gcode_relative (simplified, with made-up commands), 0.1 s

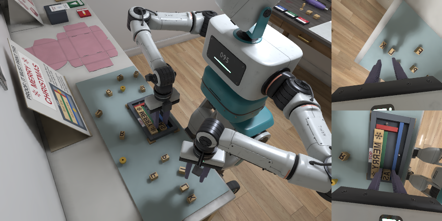R 383 -19 844, 0 0 -100, -100 -6 0, 33. L 393 257 874, 0 0 -100, 76 -65 0, 40. Base. Camera 692 503 1626, -35 -56 -75, -88 47 7

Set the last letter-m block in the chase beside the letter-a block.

T1 G91 G1 X0.0 Y0.1 Z5.0
T2 G91 G1 X0.0 Y0.0 Z0.0 A0.0 B0.0 C0.0 S40.7
